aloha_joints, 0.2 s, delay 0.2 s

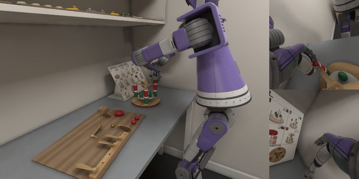R joints -64 132 30 108 25 -79 140, 490 -400 171, 27 -32 -91, 59 -69 42, 96, tips 15 -12 123, 21 106 124, 4 106 125, -13 107 122. L joints 80 -5 -84 57 105 -76 -84, 384 -167 155, 2 -3 -100, 75 67 -1, 20, tips 18 -30 124, 24 -64 125, 5 -64 125, -10 -41 58. Torso joints 521. Base. Camera -135 899 501, 53 -78 -33, -84 -54 -4
[1.404, -0.085, -1.461, 0.996, 1.831, -1.330, -1.457, 0.20, 0.018, -0.030, 0.124, 0.024, -0.064, 0.125, 0.005, -0.064, 0.125, -0.010, -0.041, 0.058, -1.109, 2.307, 0.525, 1.881, 0.438, -1.379, 2.452, 1.00, 0.015, -0.012, 0.123, 0.021, 0.106, 0.124, 0.004, 0.106, 0.125, -0.013, 0.107, 0.122, 0.521, 0.000, 0.000, 0.000]

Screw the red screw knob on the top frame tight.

[1.410, -0.100, -1.464, 0.981, 1.827, -1.346, -1.465, 0.05, 0.014, -0.041, 0.121, 0.023, -0.061, 0.124, 0.006, -0.059, 0.123, -0.010, -0.042, 0.056, -1.108, 2.306, 0.524, 1.882, 0.437, -1.380, 2.452, 1.00, 0.015, -0.012, 0.123, 0.021, 0.106, 0.124, 0.004, 0.106, 0.125, -0.013, 0.107, 0.122, 0.521, 0.000, 0.000, 0.000]
